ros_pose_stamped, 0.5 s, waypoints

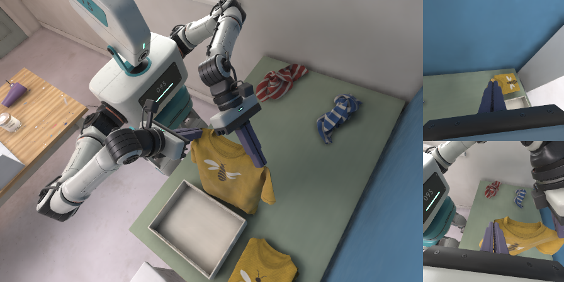R 407 -106 396, 1 66 -75, 100 -1 0, 3. L 611 -91 393, 62 -31 -72, -12 -95 30, 3. Base. Camera 770 -321 1004, -43 30 -85, 80 57 -20
right_pose: {position: {x: 0.4074, y: -0.1058, z: 0.3961}, orientation: {x: -0.664, y: -0.660, z: -0.252, w: 0.247}}
right_gripper: {position: 0.0034}
left_pose: {position: {x: 0.6110, y: -0.0910, z: 0.3929}, orientation: {x: 0.927, y: -0.004, z: 0.338, w: 0.165}}
left_gripper: {position: 0.0028}
base: {forward: 0.0000, left: 0.0000, turn_left: 0.000}

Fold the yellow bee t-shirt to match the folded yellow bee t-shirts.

right_pose: {position: {x: 0.4035, y: -0.0360, z: 0.3468}, orientation: {x: -0.659, y: -0.655, z: -0.264, w: 0.258}}
right_gripper: {position: 0.0018}
left_pose: {position: {x: 0.6072, y: -0.0213, z: 0.3446}, orientation: {x: 0.945, y: -0.002, z: 0.303, w: 0.124}}
left_gripper: {position: 0.0042}
base: {forward: -0.0002, left: -0.0001, turn_left: 0.000}
